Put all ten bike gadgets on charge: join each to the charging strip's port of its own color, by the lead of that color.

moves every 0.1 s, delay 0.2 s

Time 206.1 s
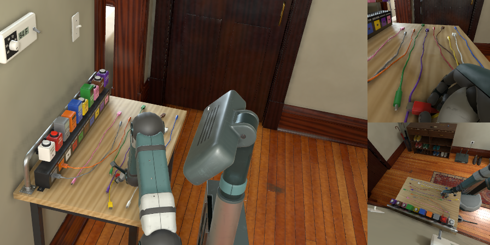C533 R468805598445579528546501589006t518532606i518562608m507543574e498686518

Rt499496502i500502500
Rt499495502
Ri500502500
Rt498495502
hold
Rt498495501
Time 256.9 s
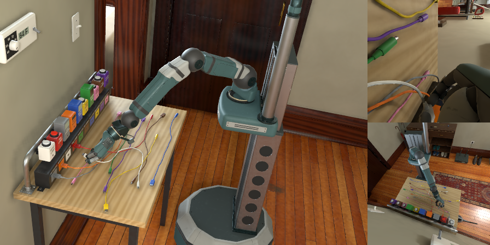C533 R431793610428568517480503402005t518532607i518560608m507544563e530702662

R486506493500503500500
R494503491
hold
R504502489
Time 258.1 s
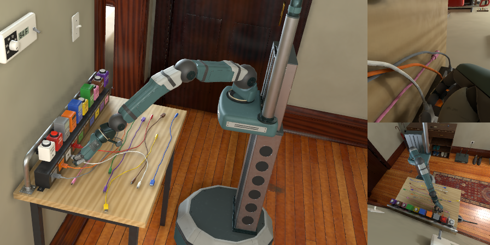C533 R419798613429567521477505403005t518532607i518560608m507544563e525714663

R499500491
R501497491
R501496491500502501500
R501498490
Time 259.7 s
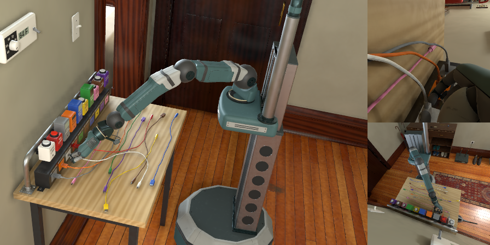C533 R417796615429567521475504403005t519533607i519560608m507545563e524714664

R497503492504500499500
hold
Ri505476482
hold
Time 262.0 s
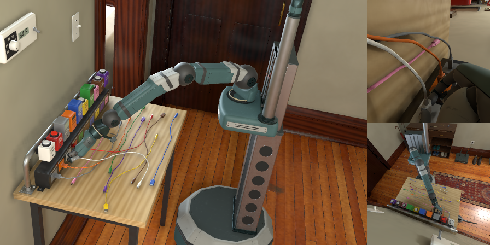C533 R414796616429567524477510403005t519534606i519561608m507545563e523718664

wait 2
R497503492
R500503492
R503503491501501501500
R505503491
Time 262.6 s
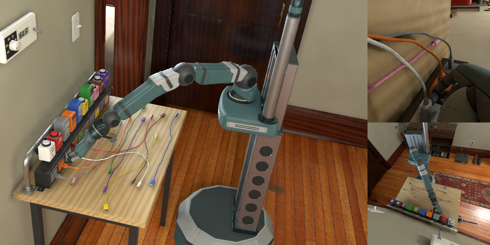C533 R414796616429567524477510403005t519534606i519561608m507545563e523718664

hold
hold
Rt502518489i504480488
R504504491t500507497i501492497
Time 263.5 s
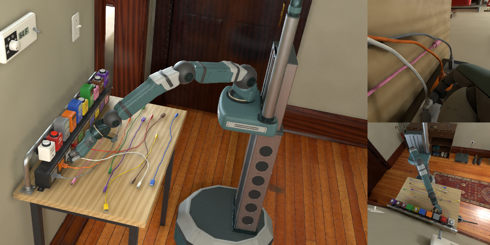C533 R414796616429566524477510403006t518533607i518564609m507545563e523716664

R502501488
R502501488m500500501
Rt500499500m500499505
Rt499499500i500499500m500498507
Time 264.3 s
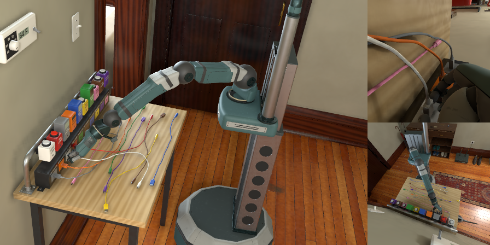C533 R414796617429566524477510403011t518529607i518566608m507543571e523716664

R525484485499501499500
R536480489496504496500m500500501
R545480503489511492500
R550485518484519488500
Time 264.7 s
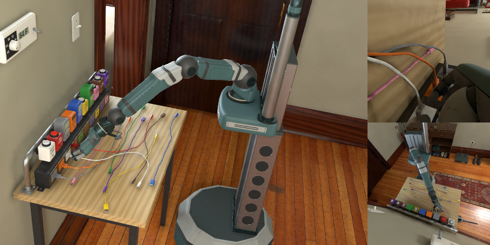C533 R420791616430568522478509403011t517528607i518566608m507544573e525709664

R551489526481523485500
R551490528480525485500
R550491528480526485500
R548492528480526486500
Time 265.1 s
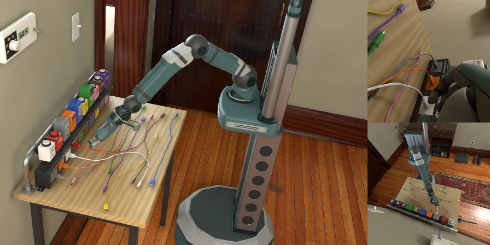C533 R439785628448583519455493411011t517528607i518566608m507544574e533688670

R544492527481527487500
R541493527481527487500
R539493526482528487500
R538494526482528488500
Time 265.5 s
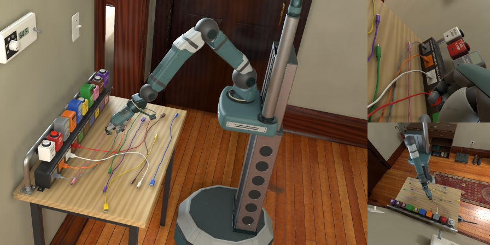C533 R457782644471596507425482436011t517528607i518566608m507544574e542673679

R536494525482528489500
R535494525482529490500
R533494524482529491500
R531494522483529491500
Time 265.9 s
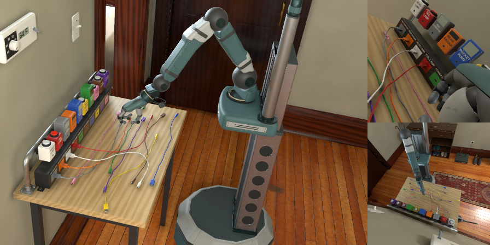C533 R471779660488599489405485474011t517528607i518566608m507544574e551663688

R528495519485527492500
R524497514487524494500
R518498505491518496500
R512499496495511497500
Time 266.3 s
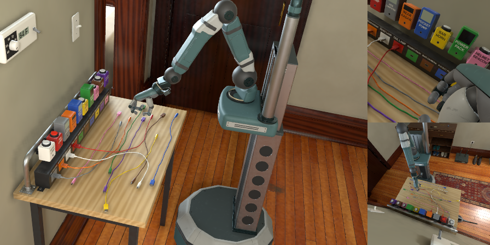C533 R482776674491595468401495513011t517528607i518566608m507544574e561656695

R506500489499506498500
hold
hold
hold
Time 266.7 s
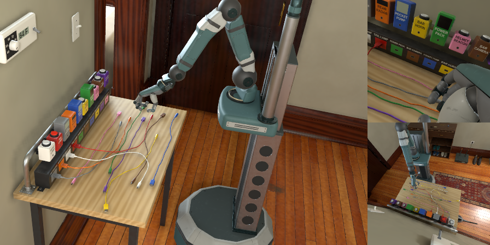C533 R485775680490592462404501527011t517528607i518566608m507544574e565654698

hold
B497500505
B492500514
B485500527
R504500480 B479499539
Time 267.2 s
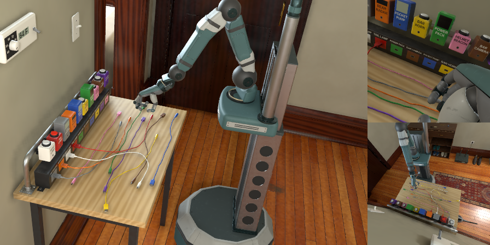C533 R486775679491592462404501526011t517528607i518566608m507544574e565654698

R504501480 B474499550
R505501480501501501500 B469498558
B464498565
B460497573
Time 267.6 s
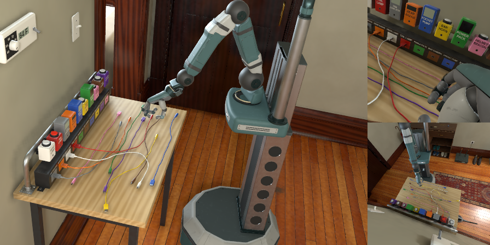C533 R498775664495592462401501516011t517528607i518566608m507544574e574654693

R503501486 B457497578
B455496583
B453496585
B452495586
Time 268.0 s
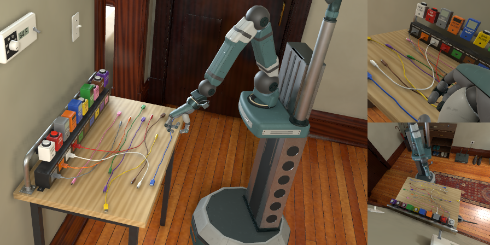C533 R527775639502592462400500495011t517528607i518566608m507544574e592654685

B451495585
B453495582
B454496578
B457496574
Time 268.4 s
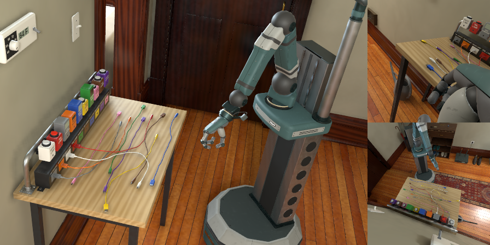C533 R566775618511592463404500472011t517528607i518566608m507544574e615655680

B460496568
B465497561
B469497552
R496502501 B474498544
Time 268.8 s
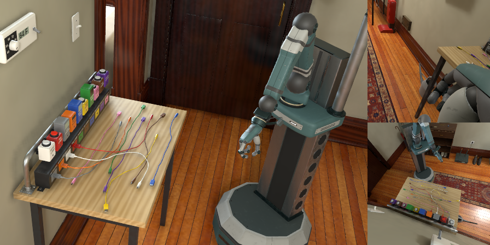C533 R603775610518592467412500452011t517528607i518566608m507544574e638655681

B479498534
B485498524
B492498515
R501496505 B499499506
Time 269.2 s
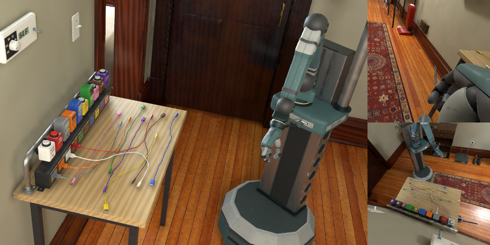C533 R623776609523592469419500442011t517528607i518566608m507544574e652655685

B506499503
B513499503
R499502498 B522499506
B529499509
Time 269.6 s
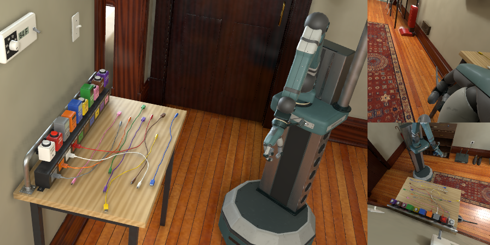C533 R624774610522592469419500441011t517528607i518566608m507544574e655654688

B536499510
B543500510
B548500511
R497501500 B554500510
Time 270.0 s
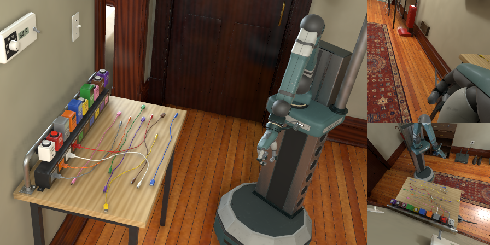C533 R615775601522592469419500442011t517528607i518566608m507544574e646655678

B559501508
B565501508
B569501506
B572501506
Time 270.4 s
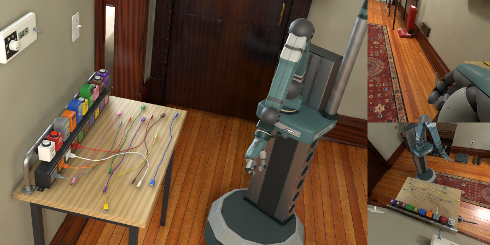C533 R601775584522592469420500441011t517528607i518566608m507544574e631655662

B574502506
B576502505
B576502504
B575502502
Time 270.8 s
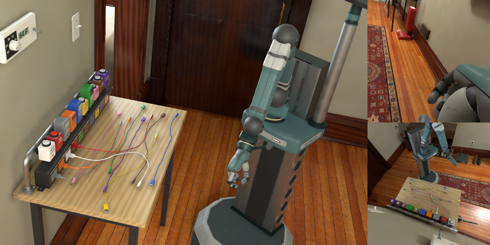C533 R581775562523592470420500440011t517528607i518566608m507544574e611655641

B574501501
B573501500
B571501500
B570501498
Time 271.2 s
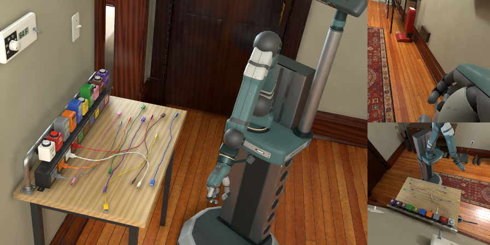C533 R560775539523593470421500439011t517528607i518566608m507544574e590655618

B566501500
B558501499
B552501497
B547501500
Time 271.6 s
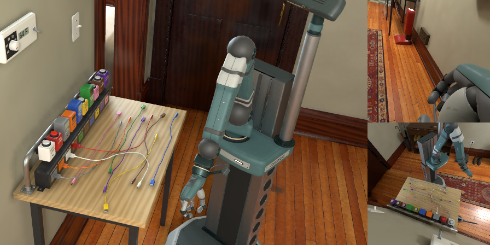C533 R536775522525592469421501438011t517528607i518566608m507544574e571654599

B540501500
B534501498
B526501498
B518501498
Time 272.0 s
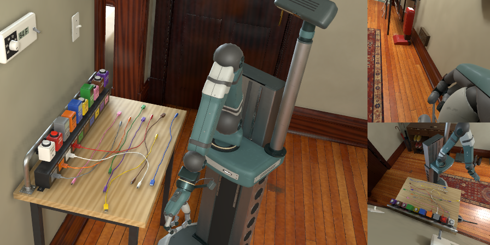C533 R526776504524593471422501438011t517528607i518566608m507544574e558654584

B511501499
B504501498
B500501492
B499501482
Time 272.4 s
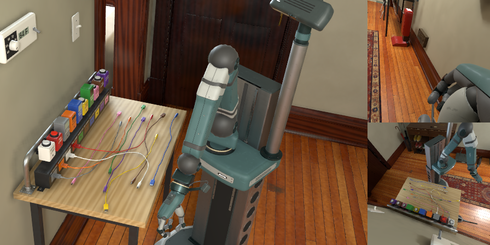C533 R521775500524592470421501439011t517528607i518566608m507544574e552654579

B500501470
R511501495 B500501458
B500501447
R509501495 B500501438
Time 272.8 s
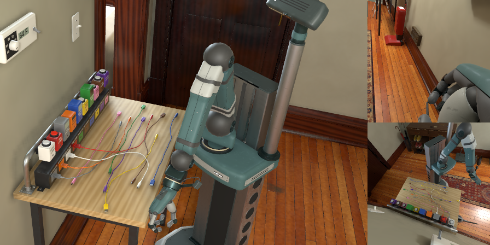C533 R513775505522592468417501444011t517528607i518566608m507544574e550654580

R507501495 B500501430
B500500424
B500500420
B501501418
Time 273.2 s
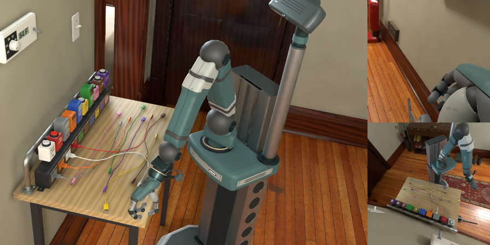C533 R495775517515592465408500460011t517528607i518566608m507544574e544654585

R498502501 B501501417
B500501417
B499502420
B500502428
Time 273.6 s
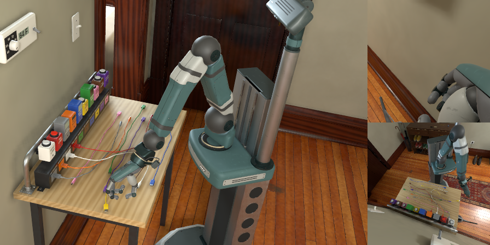C533 R474775539507592463402500483011t517528607i518566608m507544574e537654593

R504500496 B501502437
B501502446
B501502454
R508496499 B501502465
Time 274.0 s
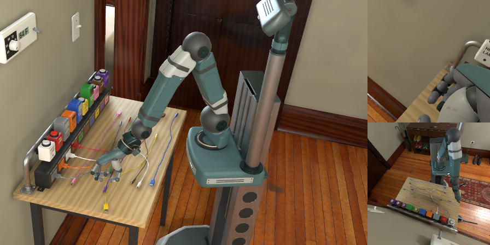C533 R458777560500593462400501503011t517528607i518566608m507544574e534653603

B501502476
R502501496 B501502488
R504500497
hold
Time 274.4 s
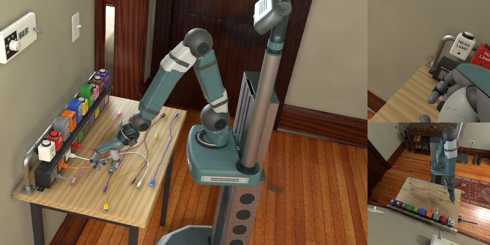C533 R455775572496592462401500512011t517528607i518566608m507544574e535653608

hold
R502500497
hold
hold
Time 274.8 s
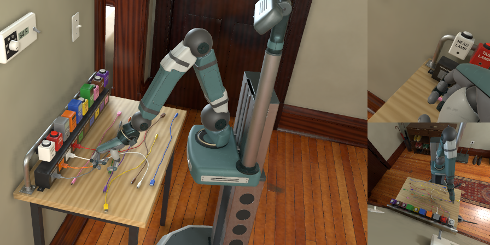C533 R455775572496592462401500512011t517528607i518566608m507544574e535653608

hold
B500500500
R503497497e490500497
R503492497e490495497
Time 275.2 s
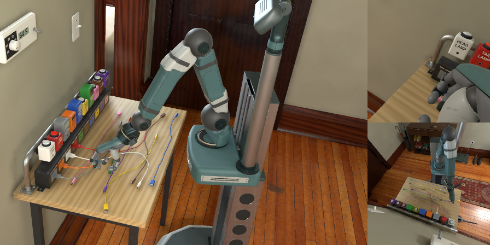C533 R455775572496592462401500512011t517528607i518566608m507544574e535653608

R502486497e490489497
R502482497e489485497
R502477496e491482497
R503473496e494480498
